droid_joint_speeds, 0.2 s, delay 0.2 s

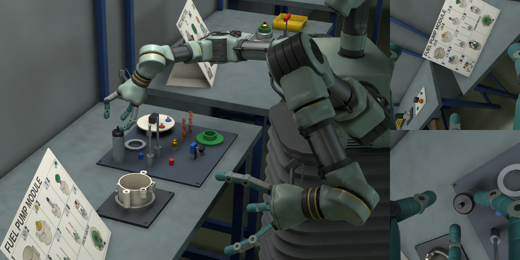R joints 73 47 -70 92 -152 95 13, 640 -317 148, 46 -8 -88, -89 -3 -46, 57, tips 0 -37 146, 32 18 146, -32 18 147. L joints 135 26 108 117 40 133 36, 387 480 332, 82 -43 -37, -56 -72 -41, 142, tips 0 82 147, 71 -41 147, -71 -41 147. Torso joints 383. Base. Camera 575 1544 1062, -9 -89 -46, -100 9 2

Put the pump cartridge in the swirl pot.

[-0.14, -0.02, 0.01, -0.05, -0.04, -0.16, 0.07, 0.60, 0.000, 0.000, 0.000, 0.000, 0.000, 0.000, 0.000, 0.000, 0.000, 0.00, 0.00, 0.00, 0.00, 0.00, 0.00, 0.00, 0.00, 0.000, 0.000, 0.000, 0.000, 0.000, 0.000, 0.000, 0.000, 0.000, 0.000, 0.000, 0.000, 0.00]
